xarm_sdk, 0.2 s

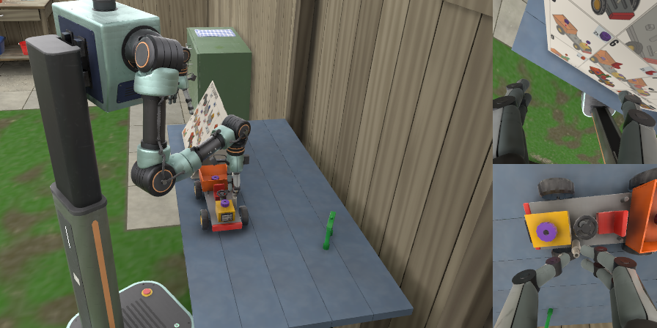R 322 -257 933, 1 0 -100, 52 85 1, 15, tips 0 -16 145, 12 16 146, -12 17 147. L 515 335 990, 0 0 -100, 0 -100 0, 126, tips 0 75 145, 12 -74 147, -12 -74 147. Base. Camera -511 -1202 1778, 59 63 -51, 75 -67 4
right.set_servo_cartesian([321.8, -256.6, 933.4, 179.6, 0.1, 148.4])
right.set_gripper_position(103)
right.move_thumb(0.0, -15.9, 144.7)
right.move_index(11.5, 16.1, 146.2)
right.move_middle(-11.5, 16.8, 146.6)
left.set_servo_cartesian([514.6, 335.4, 989.6, -180.0, 0.1, -0.1])
left.set_gripper_position(850)
left.move_thumb(0.0, 75.1, 145.4)
left.move_index(11.5, -74.1, 146.5)
left.move_middle(-11.5, -74.1, 146.5)
base.move(0.0, 0.0, 0.0)

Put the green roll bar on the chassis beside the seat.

right.set_servo_cartesian([321.8, -256.9, 932.9, 179.7, 0.1, 148.4])
right.set_gripper_position(121)
right.move_thumb(0.0, -17.5, 145.3)
right.move_index(11.5, 16.6, 146.1)
right.move_middle(-11.5, 16.6, 146.5)
left.set_servo_cartesian([514.6, 335.0, 989.6, -180.0, 0.0, -0.1])
base.move(0.0, -0.1, 0.0)
